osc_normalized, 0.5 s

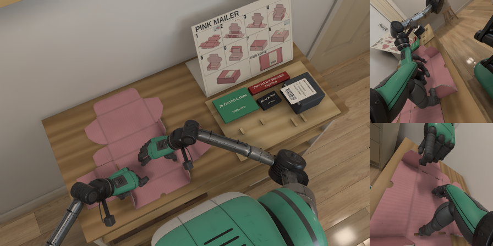R 464 -35 814, 3 3 -100, 34 94 4, 96, tips 15 -12 122, 21 105 124, 4 107 125, -12 107 122, -28 105 102. L 392 86 858, 3 -13 -99, -9 99 -13, 20, tips 17 -24 103, 17 -74 107, 6 -44 74, -10 -40 66, -21 -39 60. Base. Camera 38 93 2004, 39 -21 -90, -46 -89 1

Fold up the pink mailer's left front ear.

[0.000, 0.000, 0.000, 0.000, 0.000, 0.000, -1.00, 0.000, 0.000, 0.000, 0.000, 0.000, 0.000, 0.000, 0.000, 0.000, 0.000, 0.000, 0.000, 0.000, 0.000, 0.000, 0.001, -0.254, -0.159, -0.004, -0.001, -0.002, 0.48, 0.005, 0.028, 0.013, 0.000, 0.000, 0.000, 0.000, 0.000, 0.000, 0.000, 0.000, 0.000, 0.000, 0.000, 0.000, 0.000, 0.000, 0.000]
